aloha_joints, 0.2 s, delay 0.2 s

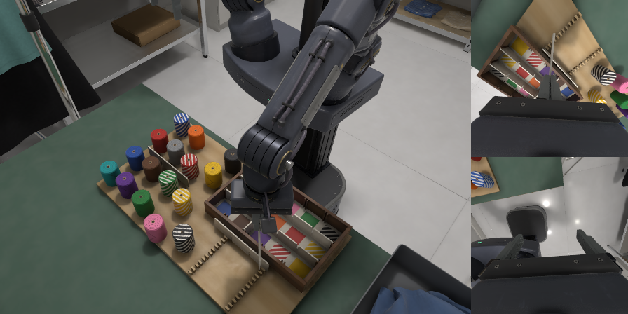R joints -10 -13 -13 121 -24 73 5, 281 -300 261, 0 0 -100, 0 -100 0, 110. L joints 6 37 -13 81 -13 58 37, 526 356 132, 0 0 -100, 73 -69 0, 1. Torso joints 502. Base. Camera 806 611 780, -43 -49 -76, -75 66 -1
[0.101, 0.644, -0.229, 1.408, -0.233, 1.014, 0.647, 0.01, -0.176, -0.233, -0.222, 2.113, -0.421, 1.269, 0.089, 1.00, 0.502, 0.000, 0.000, 0.000]

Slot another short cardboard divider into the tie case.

[0.147, 0.554, -0.177, 1.554, -0.295, 0.956, 0.378, 0.00, -0.176, -0.233, -0.222, 2.113, -0.421, 1.269, 0.089, 1.00, 0.502, 0.000, 0.000, 0.000]
